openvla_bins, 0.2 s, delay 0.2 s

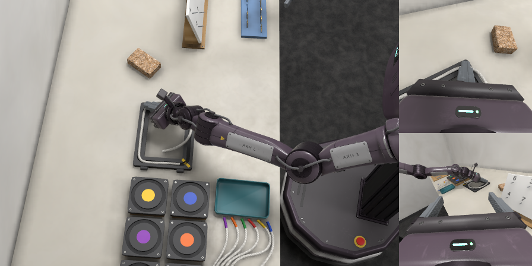R 219 -424 1602, -53 81 -25, -82 -43 37, 110. L -161 -86 1633, -66 -20 72, 61 -71 36, 0. Camera 1467, 3 -44 -90

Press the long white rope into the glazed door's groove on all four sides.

127 128 129 128 128 128 255 132 126 121 128 126 121 0
